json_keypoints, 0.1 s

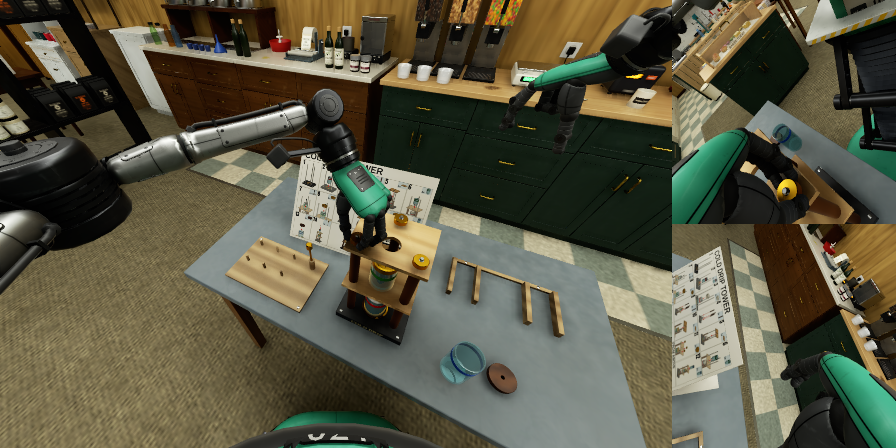R 533 -360 1186, 4 -11 -99, 92 38 -1, 89, tips 15 -5 125, 24 99 126, 6 99 126, -10 40 66, -21 39 60. L 403 -40 1044, -1 -1 -100, 72 70 -1, 16, tips 25 -30 124, 25 -62 126, 5 -62 125, -11 -42 56, -22 -42 51. Base. Head 0 43. Camera 104 0 1388, 70 0 -72, 0 -100 0
{"right": {"points": [528.0, -346.9, 1304.9, 482.2, -381.2, 1186.1, 583.1, -339.2, 1185.4], "thumb": [14.9, -4.9, 125.0], "index": [24.0, 99.4, 126.1], "middle": [6.4, 99.4, 125.6], "ring": [-9.6, 39.9, 65.7], "little": [-21.1, 39.3, 59.9]}, "left": {"points": [403.6, -39.6, 1164.5, 415.7, -27.6, 1044.3, 389.6, -53.0, 1044.6], "thumb": [24.5, -30.3, 124.4], "index": [24.8, -61.6, 126.0], "middle": [5.0, -61.9, 125.4], "ring": [-10.5, -42.5, 55.6], "little": [-21.9, -42.0, 50.5]}, "base": [0.0, 0.0, 0.000], "head": [0.002, 0.752]}

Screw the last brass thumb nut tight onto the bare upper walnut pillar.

{"right": {"points": [488.0, -336.6, 1269.6, 446.4, -373.4, 1150.7, 539.2, -321.4, 1149.7], "thumb": [14.9, -4.5, 124.7], "index": [24.1, 98.8, 125.7], "middle": [6.4, 97.0, 125.6], "ring": [-9.7, 40.7, 64.9], "little": [-20.9, 39.3, 60.0]}, "left": {"points": [403.7, -39.8, 1173.2, 416.8, -27.0, 1053.0, 389.0, -53.8, 1053.3], "thumb": [23.0, -28.9, 124.3], "index": [24.0, -62.9, 126.0], "middle": [5.2, -63.3, 125.3], "ring": [-10.8, -42.8, 55.2], "little": [-21.5, -42.0, 50.5]}, "base": [-0.2, 0.0, 0.000], "head": [-0.001, 0.750]}
